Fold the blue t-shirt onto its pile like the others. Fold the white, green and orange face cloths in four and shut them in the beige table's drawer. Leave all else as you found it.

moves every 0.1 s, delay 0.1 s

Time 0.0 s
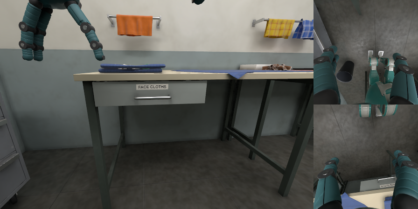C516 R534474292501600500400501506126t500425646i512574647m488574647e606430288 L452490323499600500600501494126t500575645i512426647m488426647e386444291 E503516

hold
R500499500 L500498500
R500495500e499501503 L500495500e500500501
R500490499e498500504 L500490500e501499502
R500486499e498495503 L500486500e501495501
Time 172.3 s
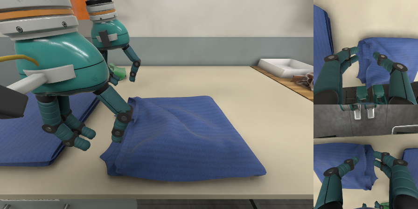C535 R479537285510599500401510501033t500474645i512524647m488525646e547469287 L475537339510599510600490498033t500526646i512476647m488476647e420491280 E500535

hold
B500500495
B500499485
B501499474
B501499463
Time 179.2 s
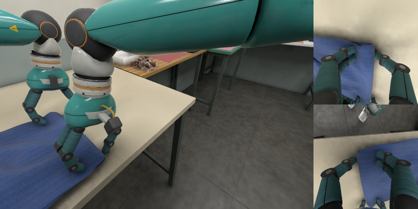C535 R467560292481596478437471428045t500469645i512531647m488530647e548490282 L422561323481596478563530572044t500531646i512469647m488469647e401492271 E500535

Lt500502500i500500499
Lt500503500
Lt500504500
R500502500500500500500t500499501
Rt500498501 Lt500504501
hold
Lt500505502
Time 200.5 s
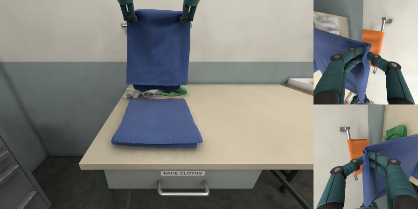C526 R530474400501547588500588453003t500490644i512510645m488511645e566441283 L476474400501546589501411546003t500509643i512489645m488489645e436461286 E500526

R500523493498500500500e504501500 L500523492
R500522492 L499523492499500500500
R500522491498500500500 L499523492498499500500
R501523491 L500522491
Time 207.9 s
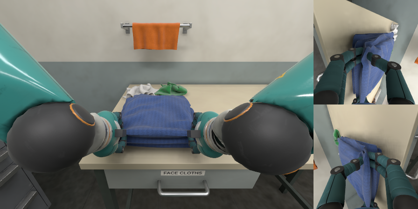C526 R530555323501561580499580439003t500490643i512510645m488511646e586471283 L475556323501561580501420561003t500509642i512489645m488489646e427463285 E500526

R500501491 L500501492e509496501
R500501492 L500501493e507497501
L500501495
R500501498
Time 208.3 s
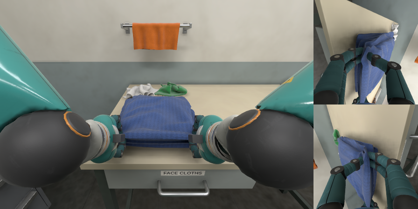C526 R530555320501561579499579439003t500490643i512510645m488511646e586472282 L475556320501561580501420561003t500509642i512489645m488489646e429462286 E500526

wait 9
Rt500521488i500483492m500482492 Lt500480489i500517492m500519491
Rt500516492i500488494m500486494 Lt500484492i500513494m500515493
Rt500514493i500489495m500488495 L500500499t500486493i500512495m500514494
R500499499499500500500t500509496i500493497m500492497 Lt500491496i500508497m500510496
Rt500499500i500501500m500500499 L500499499499500500500t500502501i500499500m500500499
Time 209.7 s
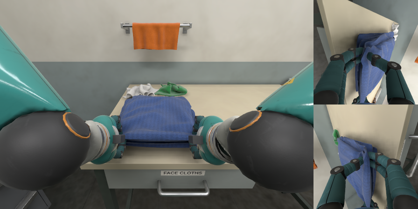C526 R530555319501561579499579439004t500490644i512511645m488511646e586472282 L475556320501561580501420561003t500509643i512489645m488489646e430462286 E500526

R500499499t500492502i500507501m500506501 L500499499t500509502i500494501m500494500
Rt500492502m500506501 L500499499t500510502i500493501m500494500
R500499499t500489502i500510501m500509501 L500499499t500512502i500491501m500490501
R500498499t500494500i500505500m500505500 L500499499i500495501m500494501
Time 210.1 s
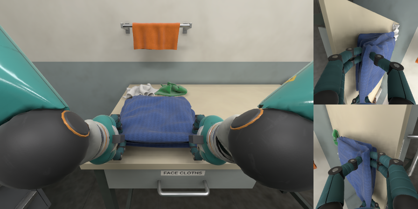C526 R530555319501561579499579439017t500483645i512517646m488516647e586472282 L475556319501561579501421561017t500518645i512483646m488483646e430461286 E500526

R500498499499500500500t500494500i500506500m500506500 L500499499499500500500t500506500i500494500m500494500
R500499498i500503500m500503500 L500498498m500496500
R500498494498500500500t500495500i500505500m500506500 L500497494498500500500t500504500i500495500m500495500
R500496490496500500500m500504500 L500496490497500500500i500496500m500496500
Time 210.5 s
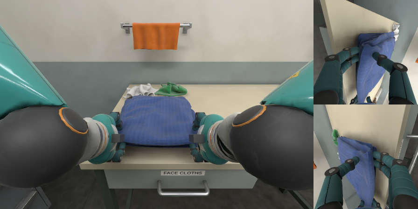C526 R530554318501562578499578438030t500476646i512523647m488523647e586471282 L475555318501562578501422562031t500525645i512477647m488477646e429461286 E500526

R500493484495500500500t500495500i500505500m500505500 L499493484495500500500t500505500i500495500m500495500e499489498
R500490480494500500500 L499490480494500500500t500504500i500496500e499485498
R500485485493500500500t500496500i500505500m500505500 L499485484492500500500t500504500i500496500m500496500
R502481492491500500500t500497500 L498481491490500500500t500503500i500496500m500496500
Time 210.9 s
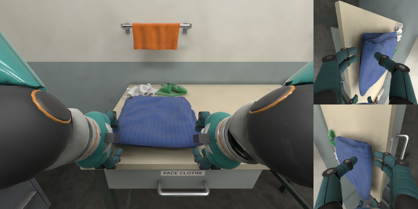C526 R529551311500568573499573432040t500471646i512528647m488528647e587468282 L475552311501568573501427568041t500530645i512472647m488472647e428456285 E500526

R503476499490500500500t500497500i500503500 L497476499491500500500
R505475503491500500500i500502500m500502500 L496475503491500500500t500502500e490465488
R505474505492500500500 L495475504492500500500e491465487
R506474505493500500500t500498500i500502500m500502500 L495474505493500500500t500502500i500499500m500499500
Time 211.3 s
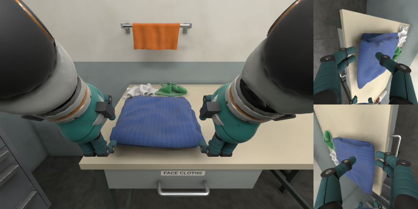C526 R531541310500578563499563422046t500468646i512531647m488531647e592456279 L473541311501578563501437578047t500532645i512469647m488468647e423442281 E500526

R506474506494500500500t500499500m500501500 L494475506493500500500i500499500
R505475507494500500500t500499500m500501500e507473489 L495475507494500500500m500499500
R505479507495500500500 L496478506495500500500i500499500
R504483506496500500500 L496483505496500500500
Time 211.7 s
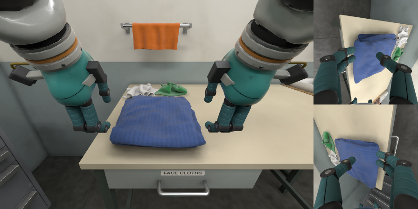C526 R534530312500583555499555417049t500467646i512532647m488532647e597443275 L471530313501583555501445583049t500534645i512468647m488468647e418430275 E500526

R503488504 L497488504e499488492
R502491503499500500500 L498492504499500500500
L500496502
hold
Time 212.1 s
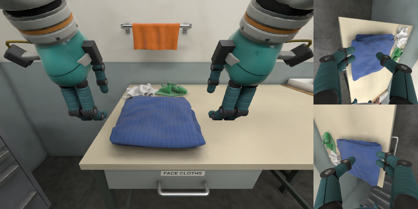C526 R535525314500585553499553415049t500467646i512533647m488532647e598439272 L470526315501585553501447585049t500534645i512468647m488468647e417424271 E500526

L500500500
hold
B501500500
B507499500
R500500501 B518498500
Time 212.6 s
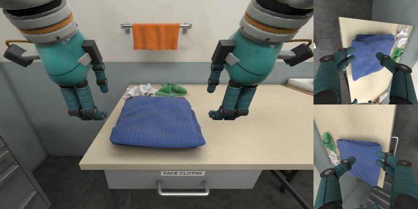C526 R535525314500585553499553415049t500467646i512533647m488532647e598439272 L470526314501585553501447585049t500534645i512468647m488468647e417424271 E500526

B531496499
R500502504499500500500 B543494499
B553493499
B558492499
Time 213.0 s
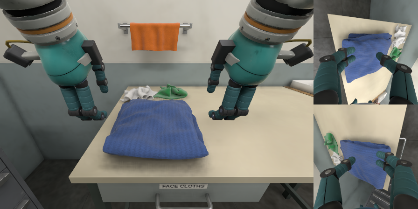C526 R535525314500585553499553415049t500467646i512533647m488532647e599439272 L470526314501585553501447585049t500534645i512468647m488468647e417424271 E500526

B561492499
B560492499
B557493499
R500500500 B550494499
